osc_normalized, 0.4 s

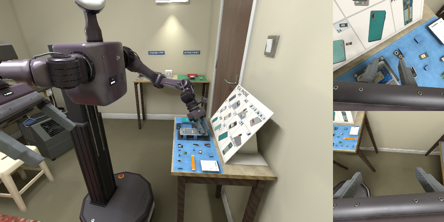R 272 -484 353, 61 18 -77, 32 -95 3, 110. L 574 99 67, 52 -32 -79, -49 -87 3, 40. Base. Camera 559 -687 535, -23 88 -42, 97 24 -2

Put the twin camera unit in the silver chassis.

[0.000, 0.000, 0.000, 0.000, 0.000, 0.000, -1.00, 0.024, -0.059, -0.034, -0.026, -0.061, -0.420, 0.27, 0.000, 0.000, 0.000]
